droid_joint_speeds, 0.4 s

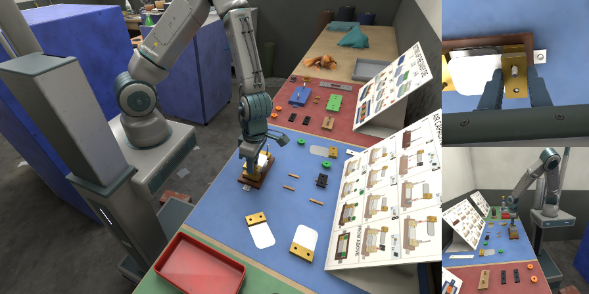R joints 37 43 -56 130 62 40 -46, 104 -374 72, 0 0 -100, -100 6 0, 28. Torso joints 562. Base. Camera -372 -514 588, 67 35 -66, 42 -90 -5

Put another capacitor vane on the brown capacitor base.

[0.06, 0.04, 0.08, 0.00, 0.08, -0.04, -0.06, 0.87, 0.000, 0.000, 0.000, 0.000]
